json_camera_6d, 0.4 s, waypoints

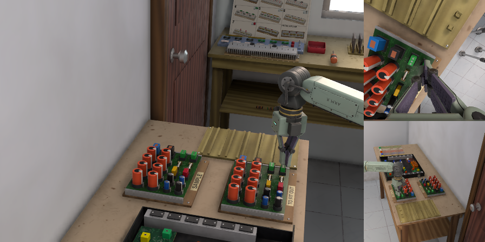R 300 111 1513, -3 90 44, 97 -8 23, 0. Base. Camera 809, 3 -90 -43
{"arm": {"position": [0.300, 0.111, 1.513], "rotation": [-0.239, -0.429, 0.871, 0.971, -0.081, 0.227], "gripper": 0.000}, "base": [0.000, 0.000, 0.000]}

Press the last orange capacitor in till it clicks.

{"arm": {"position": [0.301, 0.097, 1.499], "rotation": [-0.239, -0.429, 0.871, 0.971, -0.081, 0.226], "gripper": 0.040}, "base": [0.000, 0.000, 0.000]}
